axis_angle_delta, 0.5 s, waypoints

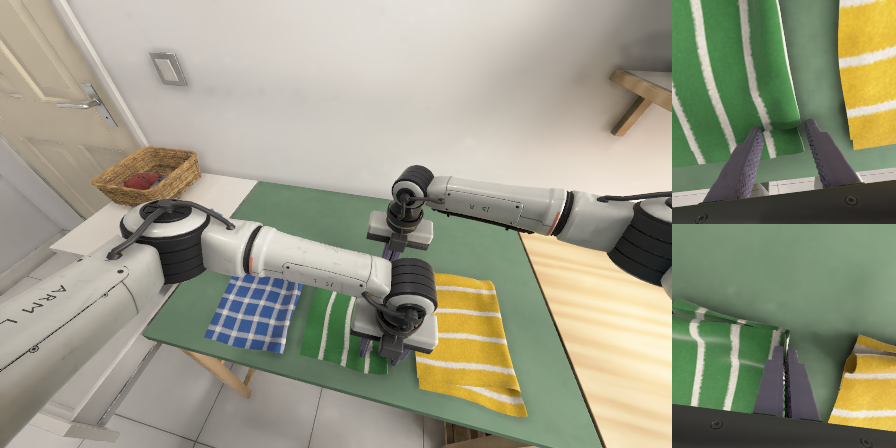R 518 -129 817, 4 3 -100, -22 -97 -4, 3. L 317 -87 800, 0 3 -100, -23 -97 -3, 52. Base. Head 0 45. Camera 151 0 1338, 71 0 -71, 0 -100 0

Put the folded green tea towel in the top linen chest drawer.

right position: 0.0 0.0 0.0; gripper: 0.0
left position: 0.0 0.0 -0.4; rotation: -0.90 -0.34 0.26 0.1
base: 0.0 0.0 0.0
head: 0.0 -0.1
